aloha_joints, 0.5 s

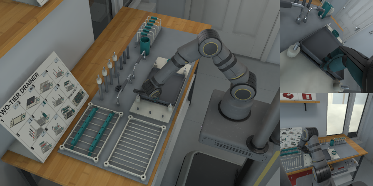R joints -6 35 15 109 -48 65 145, 434 24 40, 0 1 -100, -6 -100 -1, 0, tips 13 32 104, 21 42 105, 5 44 105. Torso joints 577. Base. Camera 156 947 1141, 25 -63 -74, -93 -37 0
[-0.103, 0.613, 0.266, 1.895, -0.830, 1.127, 2.534, 0.00, 0.013, 0.032, 0.104, 0.021, 0.042, 0.105, 0.005, 0.044, 0.105, 0.577, 0.000, 0.000, 0.000]

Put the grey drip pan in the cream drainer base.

[-0.107, 0.621, 0.264, 1.893, -0.833, 1.124, 2.539, 0.14, 0.013, 0.025, 0.104, 0.020, 0.051, 0.106, 0.004, 0.051, 0.105, 0.577, 0.000, 0.000, 0.000]
